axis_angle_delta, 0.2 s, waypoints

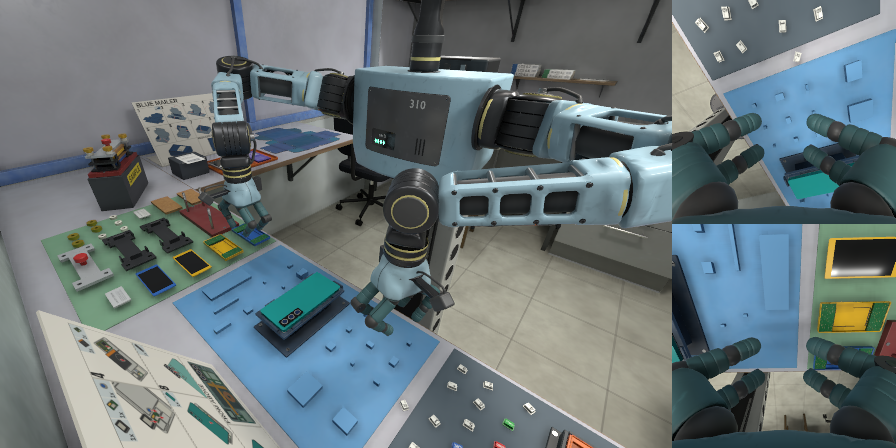R 407 -221 112, 1 0 -100, -1 -100 0, 40, tips 18 -28 112, 19 28 112, -19 27 112, -19 -27 112. L 400 192 110, 0 0 -100, 94 -34 0, 40, tips 19 28 112, 19 -28 112, -19 -28 112, -19 28 112. Base. Camera 725 354 506, -64 -57 -52, -67 74 0

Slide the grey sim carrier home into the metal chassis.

done
